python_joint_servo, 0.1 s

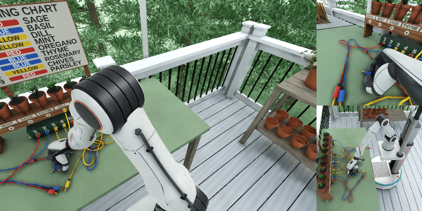R joints -24 25 122 104 23 -99, 538 355 -2, -16 41 -90, 93 37 0, 5, tips 25 47 154, 26 85 157, 9 62 105, -14 57 94, -30 55 84. Torso joints 471. Base. Head -33 44. Camera 10 113 721, 61 -39 -69, -54 -84 0
arm.servo_j([-0.425, 0.432, 2.127, 1.823, 0.410, -1.731])
arm.gripper.move(0.005)
arm.move_thumb(0.025, 0.047, 0.154)
arm.move_index(0.026, 0.085, 0.157)
arm.move_middle(0.009, 0.062, 0.105)
arm.move_ring(-0.014, 0.057, 0.094)
arm.move_little(-0.030, 0.055, 0.084)
torso.move(0.471)
base.move(0.000, 0.000, 0.000)
head.move(-0.571, 0.766)

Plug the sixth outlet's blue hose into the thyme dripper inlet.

arm.servo_j([-0.425, 0.433, 2.127, 1.824, 0.410, -1.732])
arm.gripper.move(0.000)
arm.move_thumb(0.025, 0.049, 0.154)
arm.move_index(0.026, 0.080, 0.157)
arm.move_middle(0.009, 0.061, 0.105)
arm.move_ring(-0.014, 0.057, 0.093)
arm.move_little(-0.030, 0.055, 0.085)
